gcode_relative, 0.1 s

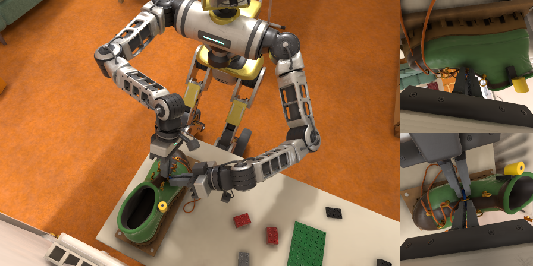R 548 51 138, 45 12 -88, 89 2 46, 5. L 555 85 122, 26 -84 -48, 89 2 45, 7. Base. Camera 793 255 862, -48 -20 -85, -43 90 3

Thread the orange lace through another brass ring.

T1 G91 G1 X0.0 Y0.0 Z0.0 A0.0 B0.0 C0.0 S0.0
T2 G91 G1 X0.0 Y0.0 Z0.0 A0.0 B0.0 C0.0 S20.2
